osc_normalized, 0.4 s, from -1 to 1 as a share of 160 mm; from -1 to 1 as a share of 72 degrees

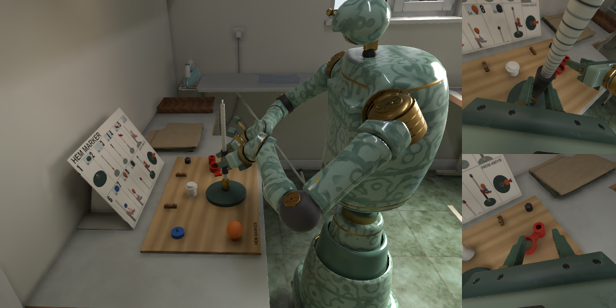R 522 -200 83, 76 -29 -58, -34 -94 2, 52. L 498 -2 146, 61 -53 -59, -66 -76 0, 23. Base. Camera 411 940 713, 6 -87 -49, -100 -5 -3

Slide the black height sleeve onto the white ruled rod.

[0.000, 0.000, 0.000, 0.000, 0.000, 0.000, 0.05, 0.002, -0.001, -0.154, 0.000, 0.000, 0.000, 1.00, 0.000, 0.000, 0.000]
